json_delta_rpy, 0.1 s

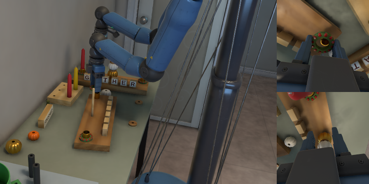R 513 -292 152, 0 0 -100, 0 -100 0, 41. L 448 -18 100, 0 0 -100, 60 -80 0, 48. Base. Camera 61 1308 803, 12 -88 -46, -98 -19 11

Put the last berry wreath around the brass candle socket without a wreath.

{"left": {"position": {"x": -1.0, "y": -3.3, "z": -1.1}, "grip": 0.46}}
